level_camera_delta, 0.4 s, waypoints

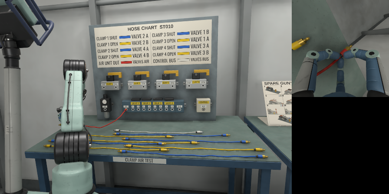R -558 420 1287, -49 87 7, -32 -25 91, 10, tips 0 -10 132, 15 9 130, -9 6 133. Base. Camera 463, -1 19 98, 100 4 0

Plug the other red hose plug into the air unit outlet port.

R502492500500500500490t500502498i500500500m505497496 B500500500
